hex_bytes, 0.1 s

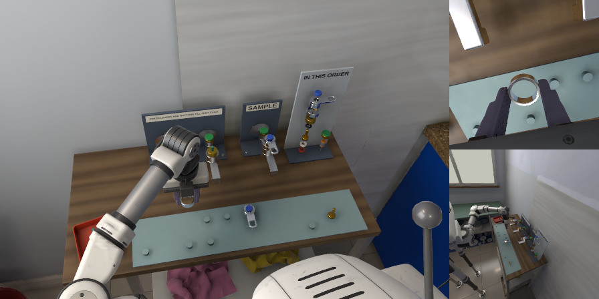R -74 842 539, 1 100 1, 98 -1 18, 37. Base. Camera 924, 2 76 64, 100 -3 0

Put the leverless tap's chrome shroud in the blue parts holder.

7BA7CA8A7800800800FF4800800800
